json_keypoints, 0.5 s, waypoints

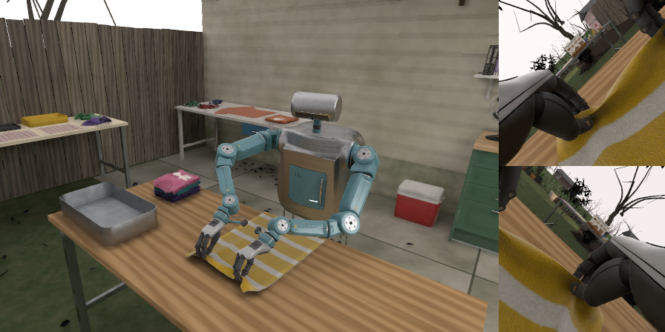R 720 -83 846, 42 4 -91, 90 9 42, 2, tips 16 41 122, 21 58 124, 4 58 124. L 712 88 834, 41 -3 -91, -91 9 -41, 2, tips 14 -40 122, 21 -57 125, 4 -59 125. Base. Camera 1403 690 1576, -72 -60 -34, -64 76 2
{"right": {"points": [669.1, -88.2, 954.8, 709.7, -84.2, 841.4, 729.7, -82.3, 850.8], "thumb": [16.2, 41.2, 121.9], "index": [21.2, 58.2, 124.1], "middle": [4.2, 58.4, 124.3]}, "left": {"points": [663.2, 91.7, 943.5, 702.0, 88.5, 829.4, 722.3, 86.5, 838.6], "thumb": [14.0, -40.4, 122.3], "index": [20.8, -56.7, 124.7], "middle": [4.0, -58.7, 124.6]}, "base": [0.0, 0.0, 0.000]}

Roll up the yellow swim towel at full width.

{"right": {"points": [640.5, -90.3, 961.8, 690.8, -84.8, 852.6, 708.1, -83.0, 862.5], "thumb": [16.8, 48.3, 119.2], "index": [20.9, 52.6, 122.1], "middle": [4.3, 55.6, 123.1]}, "left": {"points": [641.2, 93.0, 948.5, 691.9, 88.1, 839.4, 709.2, 86.4, 849.3], "thumb": [16.9, -50.8, 118.6], "index": [20.3, -48.4, 121.5], "middle": [4.2, -55.0, 123.1]}, "base": [-0.1, 0.0, 0.000]}
